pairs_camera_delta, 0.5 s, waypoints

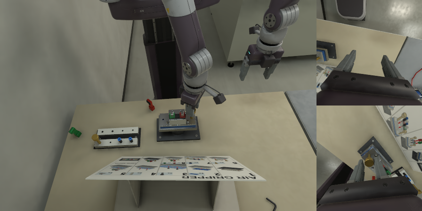R 125 12 679, 10 57 81, -52 73 -45, 32. L 354 -111 685, 10 58 81, 99 -6 -8, 76. Base. Camera 719, -10 -58 -81

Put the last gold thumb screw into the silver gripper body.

R: position x=-2 y=-11 z=-17 rotation rx=-0.1 ry=-0.6 rz=-0.8 | L: position x=+0 y=+0 z=-1 rotation rx=-0.3 ry=-0.4 rz=-0.2 | base forward=+0 left=+0 turn_left=+0.1
